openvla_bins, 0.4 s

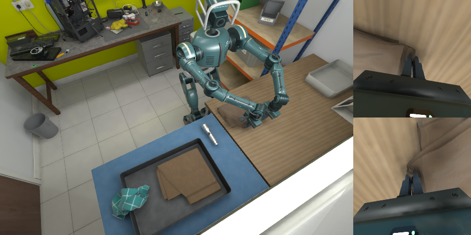R 485 50 1124, 7 44 89, -44 -79 43, 7. L 603 1 1151, -7 51 86, 44 79 -43, 6. Base. Camera 1021, -4 -54 -84

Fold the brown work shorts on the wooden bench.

130 130 123 124 129 127 76 130 130 125 125 128 126 76 128 128 128
